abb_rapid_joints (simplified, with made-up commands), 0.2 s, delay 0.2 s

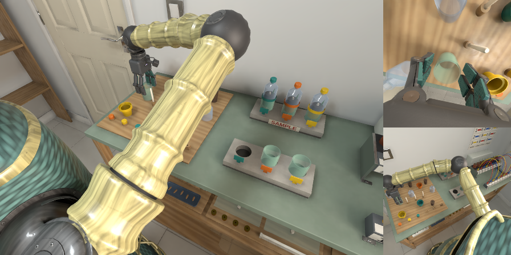R joints 110 0 72 89 111 74 -16, 662 264 75, 0 0 -100, -99 -13 0, 68. Torso joints 560. Camera 120 -429 627, 56 45 -70, 59 -81 -5
MoveAbsJ [110.3,0.5,72.1,88.8,111.2,74.0,-15.7], v10, fine, tool0;
g_MoveTo 67.6;
Set_torso [560.0];

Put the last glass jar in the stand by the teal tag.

MoveAbsJ [110.4,0.3,71.9,88.8,111.2,74.1,-15.5], v10, fine, tool0;
g_MoveTo 48.5;
